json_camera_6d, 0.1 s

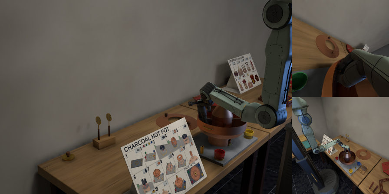R 323 125 1804, 18 88 43, -5 -43 90, 2, tips 19 44 148, 31 65 151, 9 66 150, -14 52 68. Base. Camera 872, 2 -94 -34
{"arm": {"position": [0.323, 0.125, 1.804], "rotation": [-0.983, 0.181, 0.033, -0.049, -0.430, 0.901], "gripper": 0.002, "thumb": [0.019, 0.044, 0.148], "index": [0.031, 0.065, 0.151], "middle": [0.009, 0.066, 0.150], "ring": [-0.014, 0.052, 0.068]}, "base": [0.000, 0.000, 0.000]}

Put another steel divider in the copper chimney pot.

{"arm": {"position": [0.324, 0.118, 1.802], "rotation": [-0.983, 0.180, 0.033, -0.049, -0.430, 0.901], "gripper": 0.018, "thumb": [0.020, 0.035, 0.148], "index": [0.032, 0.076, 0.149], "middle": [0.009, 0.076, 0.149], "ring": [-0.014, 0.050, 0.074]}, "base": [0.000, 0.000, 0.000]}
